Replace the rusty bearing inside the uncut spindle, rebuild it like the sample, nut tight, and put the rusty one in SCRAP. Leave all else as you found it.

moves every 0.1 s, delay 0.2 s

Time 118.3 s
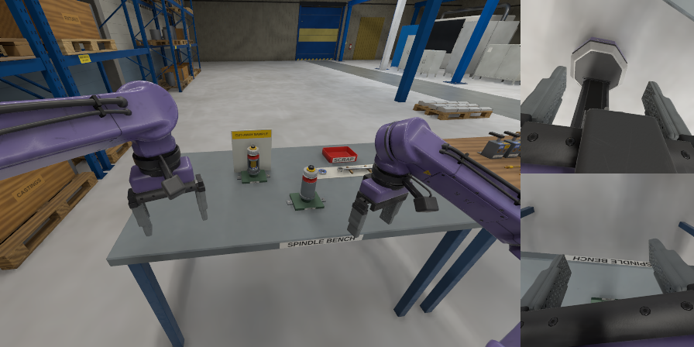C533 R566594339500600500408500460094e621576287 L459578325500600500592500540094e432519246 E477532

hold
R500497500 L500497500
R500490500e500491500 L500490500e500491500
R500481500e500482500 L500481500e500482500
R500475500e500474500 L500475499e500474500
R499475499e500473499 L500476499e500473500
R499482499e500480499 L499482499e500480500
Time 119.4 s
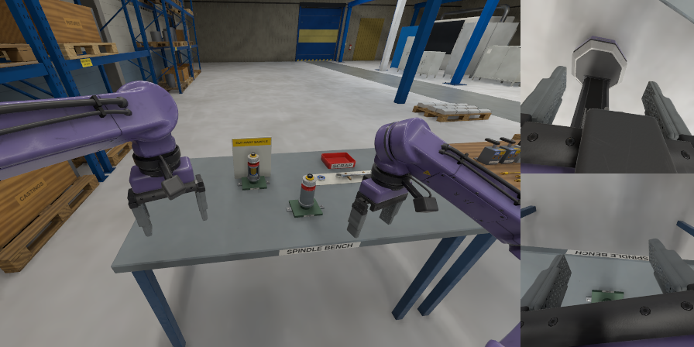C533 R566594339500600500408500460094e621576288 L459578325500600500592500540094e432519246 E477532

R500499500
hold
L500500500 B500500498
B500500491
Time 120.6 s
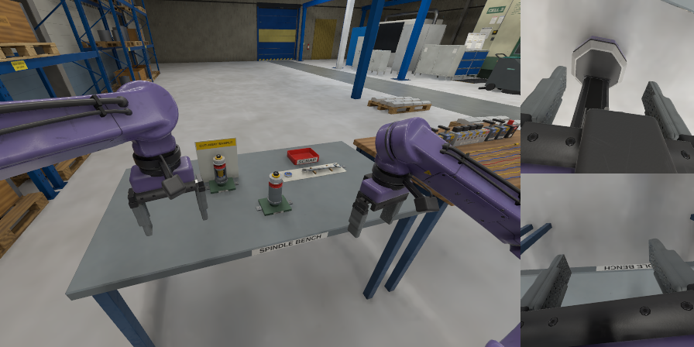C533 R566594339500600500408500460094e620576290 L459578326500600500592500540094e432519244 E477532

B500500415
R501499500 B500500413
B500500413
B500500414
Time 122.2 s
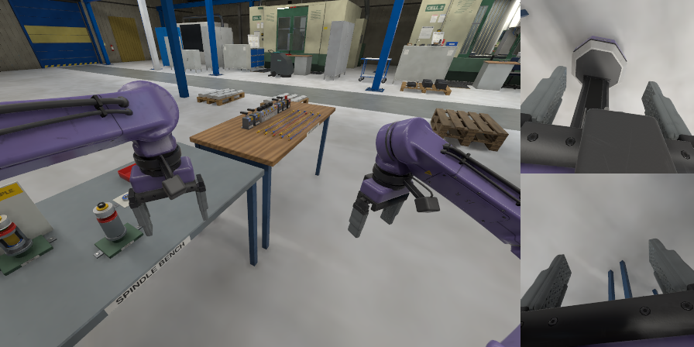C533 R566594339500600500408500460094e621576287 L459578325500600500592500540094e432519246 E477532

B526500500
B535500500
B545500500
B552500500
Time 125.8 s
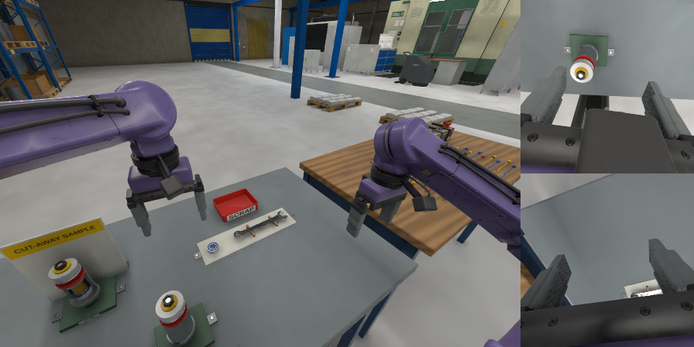C533 R566594339500600500408500460094e623576285 L459578325500600500592500540094e433519247 E477532

R502500500 L502500500 B500500527
R502500500 B500500513
R503500499 L503500500
L502499500
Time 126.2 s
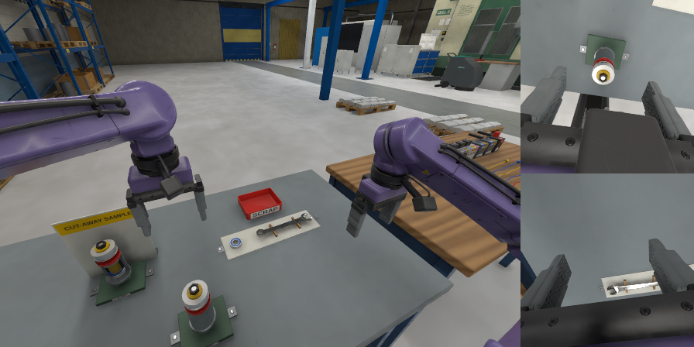C533 R566594339500600500408500460094e622576287 L459578325500600500592500540094e433519246 E477532

hold
hold
hold
E501501
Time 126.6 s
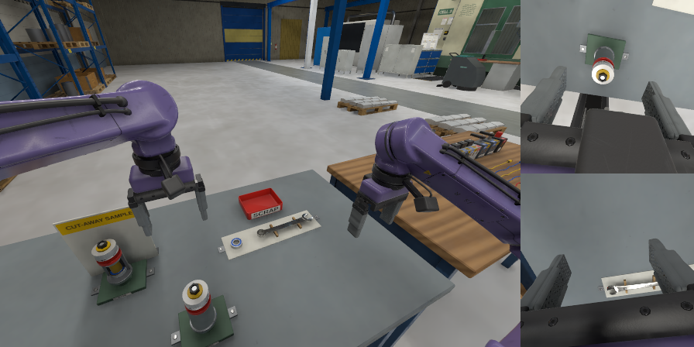C533 R566594339500600500408500460094e621576287 L459577325500600500592500540094e432519246 E477532

E515513
E539532
E562550
E567554
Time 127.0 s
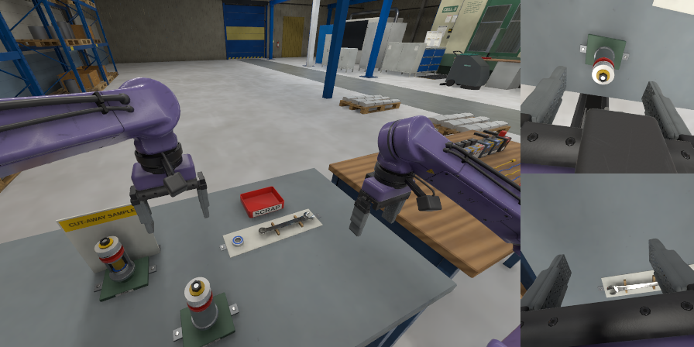C534 R569594337500600500407500462094e623575285 L461577326500600500593500538094e433519247 E478534

E550541
hold
hold
hold
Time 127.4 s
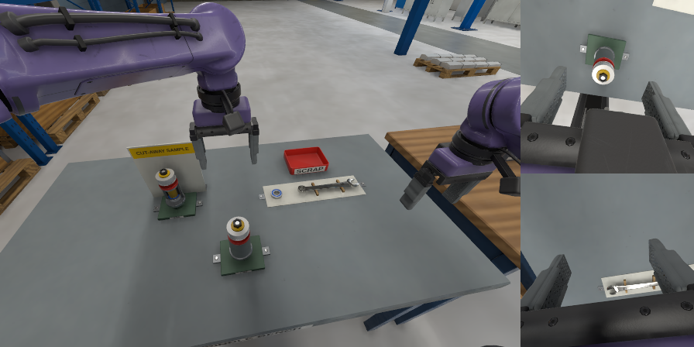C545 R593590320500600500401500486094e633571256 L486573335500600500599500514094e440514265 E492545

hold
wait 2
R498502504500497500466 L498500496500502500486
R497505509500494500500 L496501492500505500500
R493510518500487500500 L491502483500510500500
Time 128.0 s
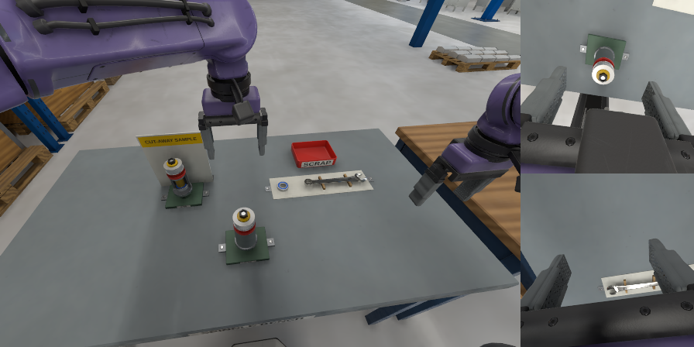C546 R595589318500600500401500488094e633571253 L488573335500600500599500512094e440514267 E493546

R489515527500481500500 L485503475500515500500
R484521539500473500500 L479503464500522500500
R481526548500467500500e488508542 L474504456499527500500e454493475
R478530554501462500500e484508546 L471505449499531500500e440503479
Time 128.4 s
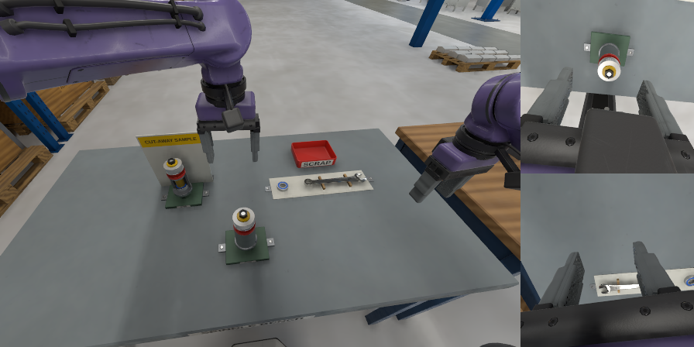C546 R593592323500600500403500476060e632572258 L486573331500600500600500503080e436512263 E493546

R478531558501460500500 L469506446499532500500e430514485
R477531559501459500500 L469506446500533500500e428523489
R477532559501459500500e472515548 L470506449500531500500e436527489
R477532559501459500500 L474505456499528500500e449524488
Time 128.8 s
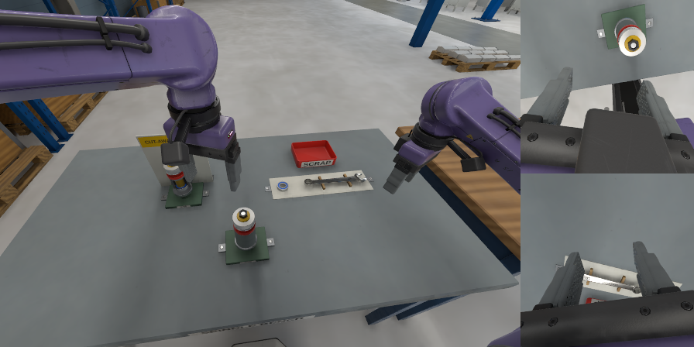C546 R586601340500600499421499439060e627575273 L477575315500600500595500469080e417512256 E493546

R478533559502459500500 L478504463499523501500e461522490
R478532558502460500500e460516542 L485502473499516501500e473518494
R479531556501462500500 L490502482499510501500e482515499
R481527549501466500500 L495501491499505500500
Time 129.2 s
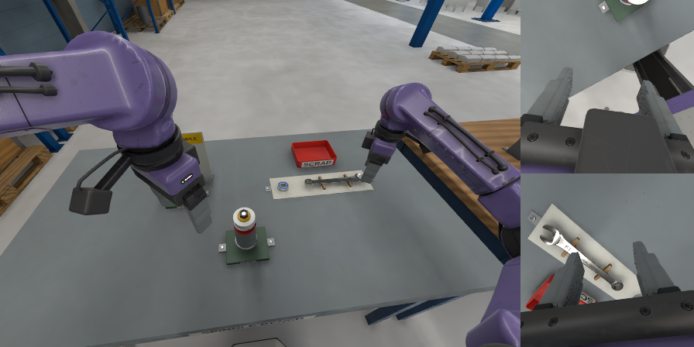C546 R579612360500600499458499409060e617581290 L468577299501600501580500439080e398520251 E493546

R484523541501471500500
R489517529502479500500 L499500499499501500500
R493511519502486500500
R497505510
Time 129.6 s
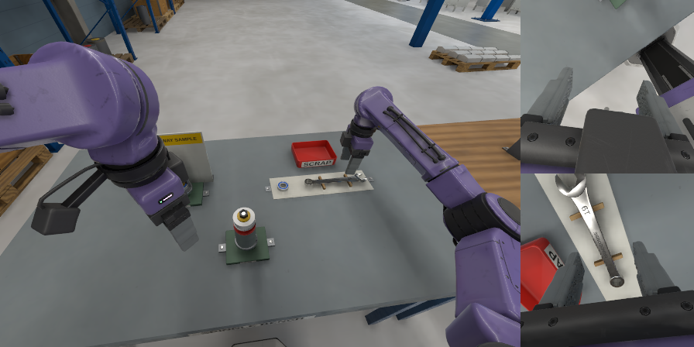C546 R572622377500600498498498400060e602585302 L465577294500600500574500432080e393524251 E493546

hold
hold
hold
hold
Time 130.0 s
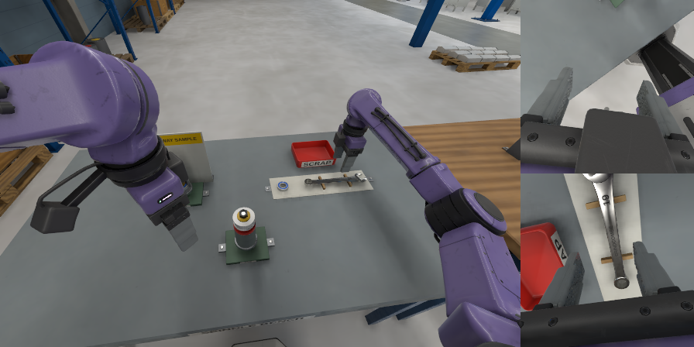C546 R570625382500600500511500401060e597586305 L465577294500600500573500432080e393524251 E493546

R500504499500500500480
R501510498
R502521496500499499500
R503529495e505516493
R503534494
